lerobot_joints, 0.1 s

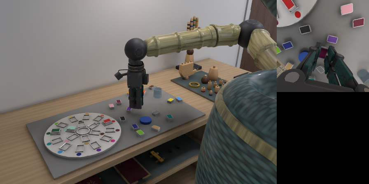R joints 105 31 82 111 101 85 31, 656 -2 67, 0 0 -100, 73 -68 0, 20. Torso joints 471. Camera -166 452 578, 78 -44 -44, -49 -87 0
{"j1.pos": 104.7, "j2.pos": 31.3, "j3.pos": 81.8, "j4.pos": 110.6, "j5.pos": 101.4, "j6.pos": 85.5, "j7.pos": 30.7, "grip.pos": 18, "t1.pos": 471.3}

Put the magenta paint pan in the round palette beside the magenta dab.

{"j1.pos": 105.4, "j2.pos": 27.0, "j3.pos": 82.0, "j4.pos": 111.9, "j5.pos": 102.3, "j6.pos": 83.9, "j7.pos": 38.6, "grip.pos": 14, "t1.pos": 471.5}
